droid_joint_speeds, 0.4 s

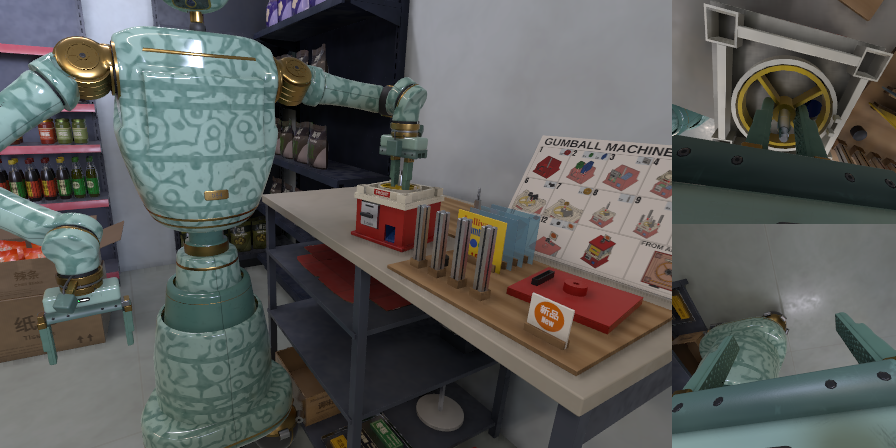R joints 33 54 -64 104 73 -85 73, 359 -293 706, 0 0 -100, 0 -100 0, 110. L joints 48 80 -43 120 119 -112 -5, 379 397 957, 0 0 -100, 98 20 0, 24. Torso joints 324. Base. Camera 1113 -237 1143, -82 50 -29, 52 86 3

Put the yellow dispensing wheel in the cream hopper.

[0.00, 0.00, 0.00, 0.00, 0.00, 0.00, 0.00, 0.00, -0.01, 0.01, 0.00, 0.01, -0.02, 0.02, 0.00, 1.00, 0.000, 0.000, 0.000, 0.000]
